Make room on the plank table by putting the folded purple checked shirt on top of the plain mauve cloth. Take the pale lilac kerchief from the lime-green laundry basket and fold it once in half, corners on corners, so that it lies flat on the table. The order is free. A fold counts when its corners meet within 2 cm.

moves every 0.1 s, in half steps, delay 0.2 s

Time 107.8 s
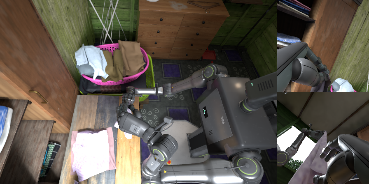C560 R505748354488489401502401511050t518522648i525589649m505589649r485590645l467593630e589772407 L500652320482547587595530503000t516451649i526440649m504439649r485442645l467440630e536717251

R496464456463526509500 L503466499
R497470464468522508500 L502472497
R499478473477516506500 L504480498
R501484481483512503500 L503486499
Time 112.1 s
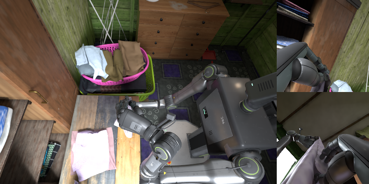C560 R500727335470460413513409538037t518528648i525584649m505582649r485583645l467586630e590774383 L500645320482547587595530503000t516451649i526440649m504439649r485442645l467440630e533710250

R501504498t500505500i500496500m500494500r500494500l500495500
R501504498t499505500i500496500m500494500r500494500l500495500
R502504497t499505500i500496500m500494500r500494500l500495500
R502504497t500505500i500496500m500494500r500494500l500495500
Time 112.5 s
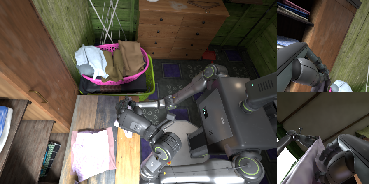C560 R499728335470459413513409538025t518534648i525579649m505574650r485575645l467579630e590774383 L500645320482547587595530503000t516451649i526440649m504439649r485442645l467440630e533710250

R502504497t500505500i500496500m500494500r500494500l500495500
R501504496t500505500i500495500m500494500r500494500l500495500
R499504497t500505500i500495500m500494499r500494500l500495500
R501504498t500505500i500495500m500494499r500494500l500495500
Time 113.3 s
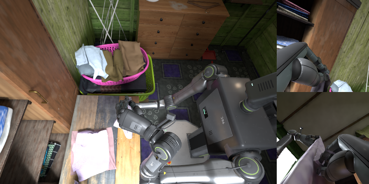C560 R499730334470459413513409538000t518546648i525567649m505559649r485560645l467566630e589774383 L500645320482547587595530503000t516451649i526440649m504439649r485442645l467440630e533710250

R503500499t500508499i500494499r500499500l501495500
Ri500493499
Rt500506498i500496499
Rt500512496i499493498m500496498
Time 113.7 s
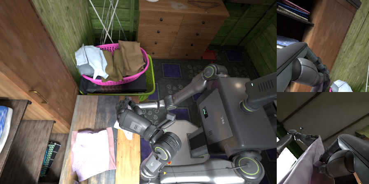C560 R499730334470460413513409538000t518548650i525564650m505560650r485557644l467560630e589774382 L500645320482547587595530503000t516451649i526440649m504439649r485442645l467440630e533710250

Rt501517494i499491496m500494497
Rt501519493i499490496
hold
hold
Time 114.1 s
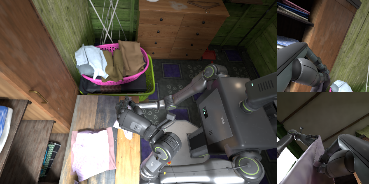C560 R499730334470460413513409538000t518549649i526563650m504559650r485557644l468560630e589774382 L500645320482547587595530503000t516451649i526440649m504439649r485442645l467440630e533710250

Rt501517494
hold
hold
hold
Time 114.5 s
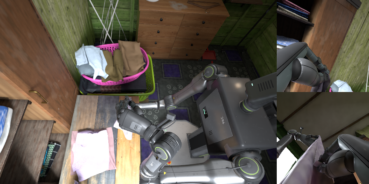C560 R499730334470460413513409538000t518549649i526563650m504559650r485557644l468560630e589774382 L500645320482547587595530503000t516451649i526440649m504439649r485442645l467440630e533710250

R503498507504496501500 L504502501500502500500
R504498515507494500500 L507510500500504500500
R508498527514490497500 L508520498501506503500
R510498538519486496500 L511530498502508504500
R514500551528480495500 L515544496503510507500
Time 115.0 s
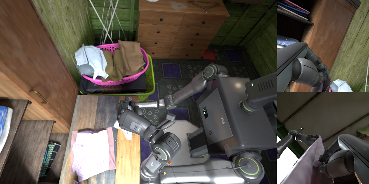C560 R500730336473463411512407536000t518549649i526563650m504559650r485557644l468560630e589774385 L500646320483547587595531502000t516451649i526440649m504439649r485442645l467440630e533711249

R517498564533474494500 L518554498503512507500
R521496577536474486500 L521566497503514507500
R525492585537476481500 L524572497504516508500
R530490591533480472500 L529576496504518508500
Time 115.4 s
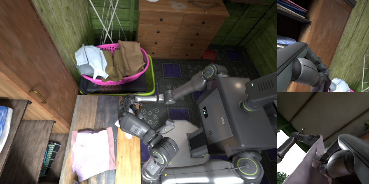C560 R502731345484480403504402520000t518550649i526563650m504559650r485557644l468560630e588773399 L503654320487545588594534496000t516451649i526441649m504439649r485442645l467440630e538722248

R535486591531486465500 L532578495504518508500
R538484593525494456500 L537578496506520506500
R543480594519504450500 L537578496506520506500
R544478595515510445500 L539578495507520507500
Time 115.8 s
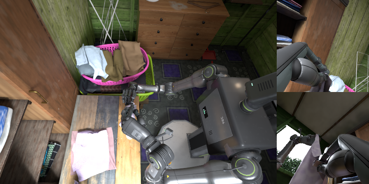C560 R507731360491500400485401501000t518550649i526563650m504559650r485557644l468560630e594771419 L508667320494543590591538488000t515451649i526441649m504439649r485442645l467440630e547737246

R547474595515514442500 L541578496506518509500
R546472592514514444500 L543580498506518509500
R549470589512514443500 L543580498504520508500
R551468585511514445500 L547584498506520506500
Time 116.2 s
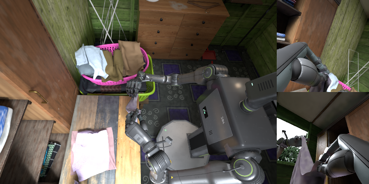C560 R514728376488514402455411493000t519550649i526564650m504559650r485557644l468560630e609766442 L514680319502540592588543480000t515451648i526441649m504439649r485442645l467440630e560751245

R552468581511512447500 L550588498506522506500
R555464576511510452500 L555592497507522507500
R558464571509506455500 L559594499506522509500
R558464561506504458500 L559592499506520509500
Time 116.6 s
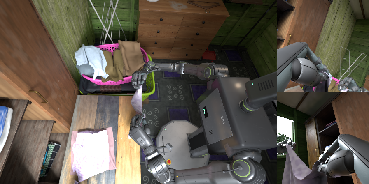C560 R522723390487526404429430491000t519550649i526564650m504559650r485557644l468560630e624750465 L522694320511537592583547471000t515451648i526441649m504439649r485442645l467440630e574763247

R553466553506502463500 L558586500504520508500
R546470543504502469500 L550574500504518505500
R537474535504502476500 L542562499504514505500
R529482525502500482500 L530546499502510504500
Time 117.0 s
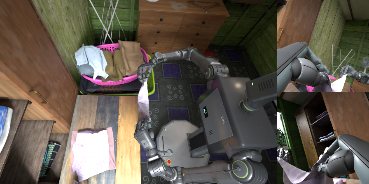C560 R531718400491532406415448490000t519550649i526564650m504559650r485557644l468559630e634725484 L532709320519535592577552464000t515451648i526441649m504439649r485442645l467440630e591773251

R522486517502500487500 L521532497501508503500
L513516499m501505498
R508494503
hold
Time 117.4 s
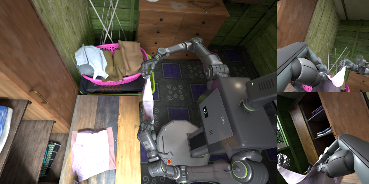C560 R535716404494534406411456490000t519550649i526564650m504559650r485557644l468559630e638711489 L536715320523534591574554461000t515451648i526441649m504438649r485442645l467440630e597776253

hold
L502498497
hold
hold
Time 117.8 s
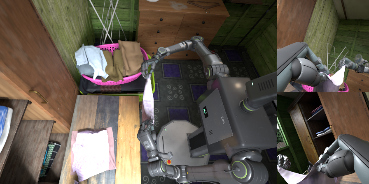C560 R535716404494534406411456490000t519550649i526564650m504559650r485557644l468559630e638711490 L536716320524534591574554460000t515451648i526441649m505439649r485442645l467440630e597776253

hold
L502498497
hold
hold
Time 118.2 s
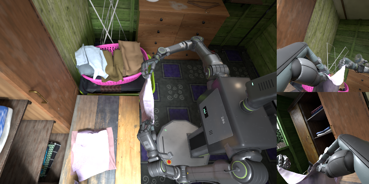C560 R535716404494534406411456490000t519550649i526564650m504559650r485557644l468560630e638711490 L536716320524535591574554460000t515451648i526441649m505439649r485442645l467440630e597776253

hold
hold
hold
hold
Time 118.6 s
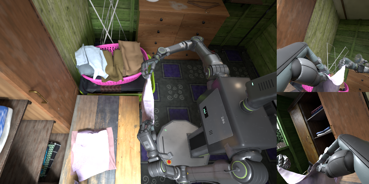C560 R535716404494534406411456490000t519550649i526564650m504559650r485557644l468559630e638711490 L536716320524535591574554460000t515451648i526441649m505439649r485442645l467440630e597776252

hold
hold
hold
hold
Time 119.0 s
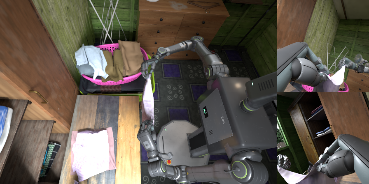C560 R535716404494534406411456490000t519550649i526564650m504559650r485557644l468559630e638711490 L536716320524535591574554460000t515451648i526441649m505439649r485442645l467440630e597776252

hold
hold
hold
hold
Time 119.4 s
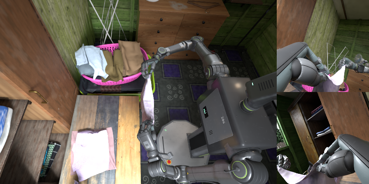C560 R535716404494534406411456490000t519550649i526564650m504559650r485557644l468560630e638711490 L536716320524535591574554460000t515451648i526441649m505439649r485442645l467440630e597776252

hold
hold
hold
hold
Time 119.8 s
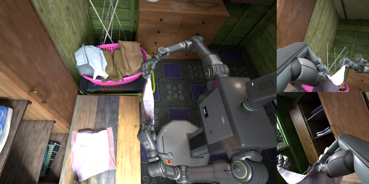C560 R535716404494534406411456490000t519550649i526564650m504559650r485557644l468559630e638711490 L536716320524535591574554460000t515451648i526441649m505439649r485442645l467440630e597776252

hold
hold
hold
hold
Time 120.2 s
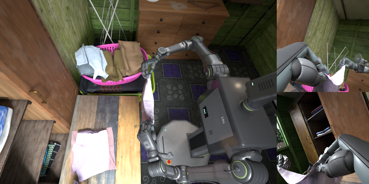C560 R535716404494534406411456490000t519550649i526564650m504559650r485557644l468560630e638711490 L536716320524535591574554460000t515451648i526441649m505439649r485442645l467440630e597776252

hold
hold
R504502501499500497500 L503506495501498498500
R508510503498502496500 L506514492503496495500
R511524505497504493500 L508526488505494489500
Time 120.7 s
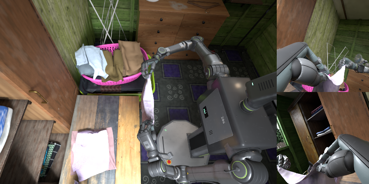C560 R535716404494534406411456490000t519550649i526564650m504559650r485557644l468559630e638711490 L536716320524535591574554460000t515451648i526441649m505439649r485442645l467440630e597776252

R513536506497504491500 L512538486506492485500
R512552508496506488500 L513554485505490482500
R512566508496506485500 L512568486505490479500
R508580506496506485500 L508580488505490479500
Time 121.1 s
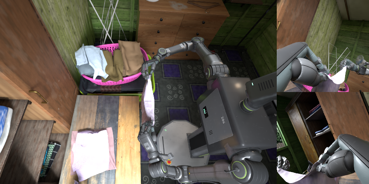C560 R536720405494533406409459492000t519550649i526564650m504559650r485557644l468559630e641714488 L537720319523531592579550464000t515451648i526441649m505439649r485442645l467440630e605779253

R502584504497506486500 L504586491503490481500
R492582502499506487500 L493586493502490482500
R478576500499508487500 L481578497501490484500
R463564497499510487500 L463566497500488483500
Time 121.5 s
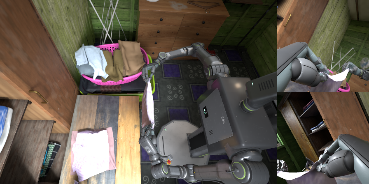C560 R537733406493530405406467496000t519550649i526564650m504559650r485557644l468559630e645728482 L538733317520526594586541470000t515451648i526441649m505439649r485442645l467440630e618782256

R449554497498512489500 L449556497498486482500
R433542498498514489500 L433542496497482483500
R423532499496516488500 L423532496497480483500
R416526499497516486500 L416528496497480483500
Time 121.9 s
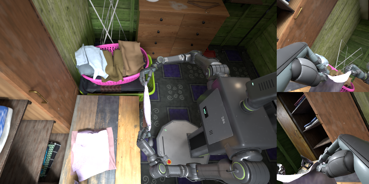C560 R530744406490529405404473502000t519550649i526564650m504558650r485557644l468559630e642741474 L532744317517524596592532476000t515451649i526441649m505439649r485442645l467440630e620782257

R413526497496516488500 L413526497497480483500
R413526497497516491500 L413526497497480486500
R413528497497516493500 L413528497498480489500
R413528497499516494500 L415528498497482493500
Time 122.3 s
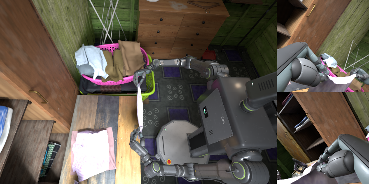C560 R516749406484528405402481511000t519550649i526564650m504558650r485557644l468559630e632750466 L518749316509524597596523485000t515451649i526441649m505439649r485442645l467440630e613781257

R415530498501516496500 L415530498497482493500
R415532498499516497500 L415532498496482495500
R415532498499516497500 L413532497498482496500
R415532498498514499500 L413532497498484496500
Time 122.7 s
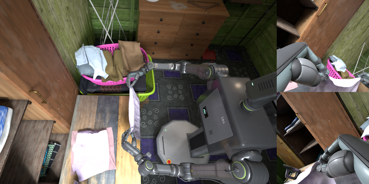C560 R501755405477527406403484519000t519550649i526564650m504558650r485557644l468559630e621757458 L503754316501525597598518495000t516451649i526441649m505439649r485442645l467440630e605779257

R415532498501514498500 L413532497498484496500
R416532496501514498500 L416532496498484496500
R420530497501514498500 L420530497497484498500
R430526496500514500500 L429524498497484498500
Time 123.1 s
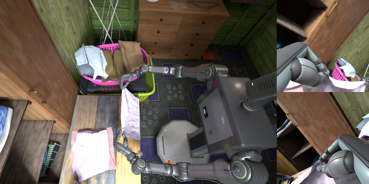C560 R486760405471526408405485526000t519550649i526564650m504558650r485557644l468559630e610761450 L488760316493526596599516503000t516451649i526441649m505439649r485442645l467440630e597776257

R442522497500512500500 L441520498497486498500
R457516495 L458514498
R471510497500506500500 L471510497498492499500
R484504499
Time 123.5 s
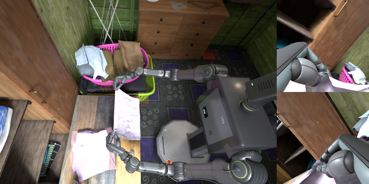C560 R474765405465526410407486533000t519550649i526564650m504558650r485557644l468559630e602762443 L476765316487527595599514510000t516451649i526441649m505439649r485442645l467440630e591773258

hold
L498498499
hold
hold
